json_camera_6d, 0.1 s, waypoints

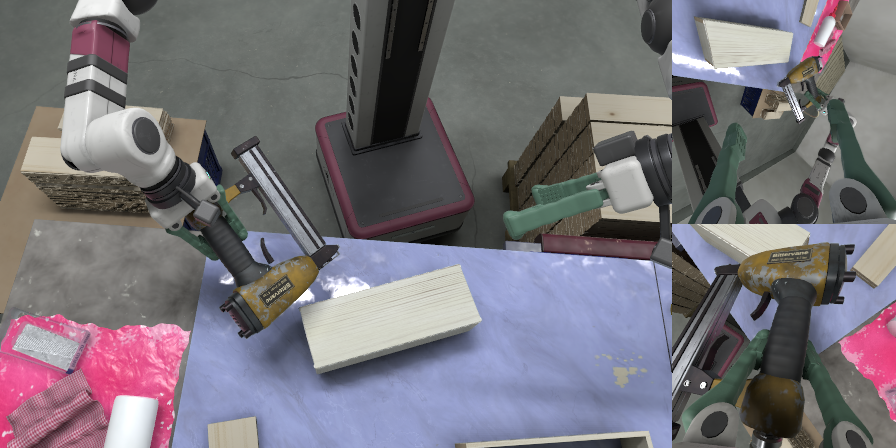R -164 22 765, 39 58 72, -80 60 -5, 33. L 224 -17 596, -73 28 63, -56 30 -77, 100. Camera 885, 1 -39 -92
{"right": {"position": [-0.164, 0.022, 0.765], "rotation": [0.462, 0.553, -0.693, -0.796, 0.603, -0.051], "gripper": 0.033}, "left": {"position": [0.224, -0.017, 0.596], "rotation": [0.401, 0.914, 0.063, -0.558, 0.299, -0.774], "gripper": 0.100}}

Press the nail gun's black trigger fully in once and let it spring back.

{"right": {"position": [-0.205, 0.043, 0.812], "rotation": [0.397, 0.577, -0.713, -0.848, 0.528, -0.045], "gripper": 0.000}, "left": {"position": [0.224, -0.019, 0.596], "rotation": [0.399, 0.915, 0.066, -0.554, 0.297, -0.778], "gripper": 0.100}}
